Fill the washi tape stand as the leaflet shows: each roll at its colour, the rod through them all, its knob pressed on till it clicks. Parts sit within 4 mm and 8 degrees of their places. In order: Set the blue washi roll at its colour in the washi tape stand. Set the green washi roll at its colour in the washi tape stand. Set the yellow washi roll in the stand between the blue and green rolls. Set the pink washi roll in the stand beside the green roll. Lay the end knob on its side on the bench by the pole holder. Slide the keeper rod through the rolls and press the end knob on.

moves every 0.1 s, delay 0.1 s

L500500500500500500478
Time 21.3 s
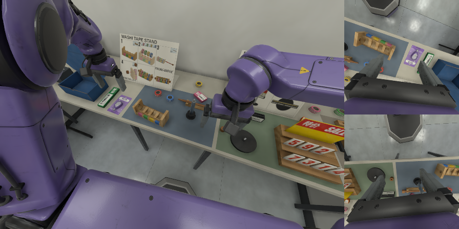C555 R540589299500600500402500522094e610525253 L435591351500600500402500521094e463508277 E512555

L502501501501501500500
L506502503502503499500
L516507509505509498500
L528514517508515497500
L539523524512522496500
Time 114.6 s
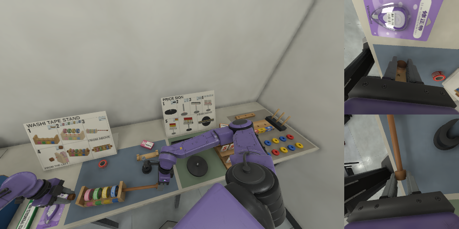C542 R485672301478593472489526596027e576599333 L376672288526597503488500599027e379583213 E462542

R455499495
R455499495
R455499494
R456499494
R458500494
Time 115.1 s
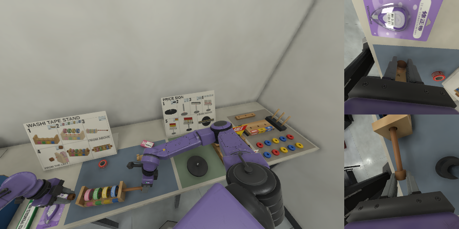C542 R464672299478593472488526596027e558605336 L376672288526597503488500599027e379583212 E462542

R463500495
R468500496e469507496
R473499497e475507495
R477499497
R481500497
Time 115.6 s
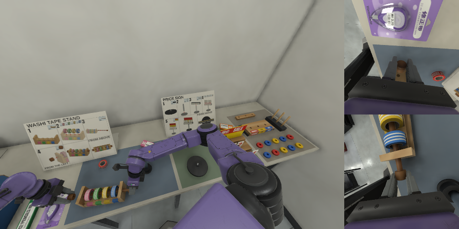C542 R449672297477593472488526596027e542608336 L376672288526597503488500599027e379584212 E462542

R484500497
R488500498
R492499498
R495499499
hold
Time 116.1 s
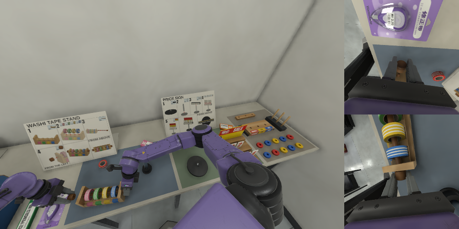C542 R444672296477593472488526596027e536609334 L376672288526597503488500599027e379584212 E462542

hold
R500500500
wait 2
L501500500
L503500501
L507499501
L511499502
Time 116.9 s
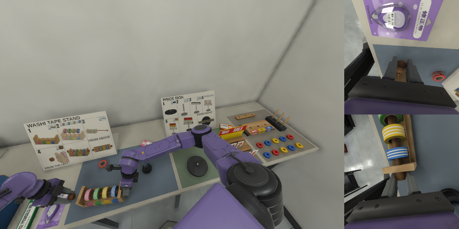C542 R443672296477593472488526596027e536609334 L376672288526597503488500599027e379584213 E462542

L513499502
L513499502
L513499501
L512499501
R498500499 L511500501
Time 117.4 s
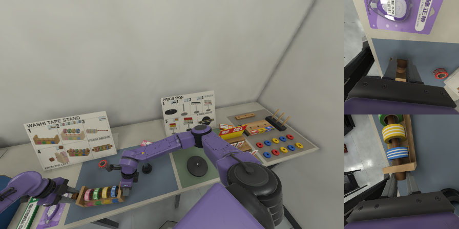C542 R443672296477593472488526596027e536609334 L381672289526597503488500599027e379583213 E462542

R497500499 L510500501
R495500499 L509500501
R493500499 L508500501
R492499499 L509500501
R492499499 L510500502
